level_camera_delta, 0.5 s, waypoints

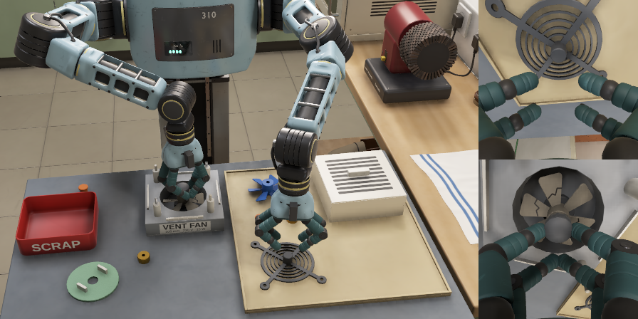R -114 908 1074, 4 100 -8, 90 0 44, 21, tips 19 -19 130, 19 19 130, -19 6 126, -19 -6 126. L 103 910 899, -2 98 -21, 100 1 -5, 34, tips 19 25 109, 19 -25 110, -19 -25 110, -19 25 109. Base. Camera 977, 0 61 79, 100 0 0

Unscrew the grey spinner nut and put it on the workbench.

R509499519500359500486t500507498i500488496m500500502r500500502 L500500501500500500501t500501500i500500500m500500500r500501500 B500500500
